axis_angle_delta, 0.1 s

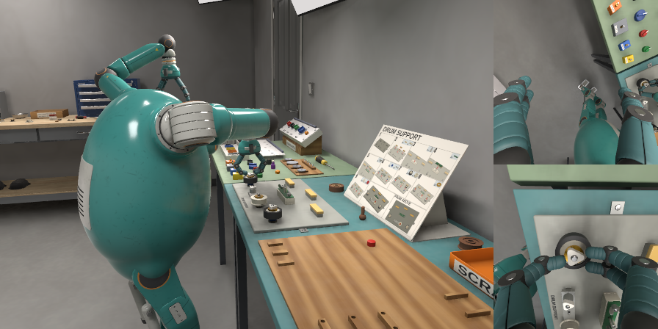R 431 182 53, 4 0 -100, 95 -30 4, 25, tips 0 -22 129, 12 21 130, -12 21 130. L 248 542 349, 5 2 -100, 65 -76 2, 126, tips 0 75 145, 12 -74 147, -12 -74 147. Base. Camera -327 -1130 469, 48 85 -24, 87 -50 -2

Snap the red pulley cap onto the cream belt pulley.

right position: 0.0 0.0 0.2; rotation: 0.05 1.00 0.06 0.1; gripper: 2.5; thumb: 0.0 0.0 0.0; index: 0.0 0.0 0.0; middle: 0.0 0.0 0.0
left position: 0.0 0.0 -0.1; rotation: 0.04 1.00 -0.05 0.1
base: 0.0 0.0 0.0
